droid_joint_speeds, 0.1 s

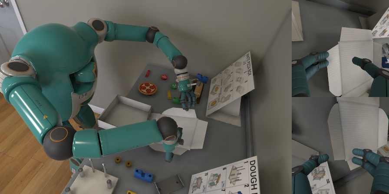R joints 92 47 -68 70 98 -67 -52, 626 -87 119, 14 40 -90, -7 92 40, 53, tips 0 -36 133, 12 35 135, -12 35 135. L joints 74 63 -56 95 -104 49 -48, 628 165 116, 49 -42 -76, -21 -91 37, 54, tips 0 36 134, 12 -34 135, -12 -35 135. Torso joints 450. Base. Camera 655 -552 798, -26 69 -68, 91 40 7

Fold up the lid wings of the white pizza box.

[0.35, -0.29, -0.45, 0.59, -0.74, -0.16, 1.21, 0.57, 0.000, 0.000, 0.000, 0.000, 0.000, 0.000, 0.000, 0.000, 0.000, -0.04, -0.53, 0.27, -1.08, 0.88, -0.44, -1.56, 0.57, 0.000, 0.000, 0.000, 0.000, 0.000, 0.000, 0.000, 0.000, 0.000, 0.000, 0.000, 0.000, 0.00]
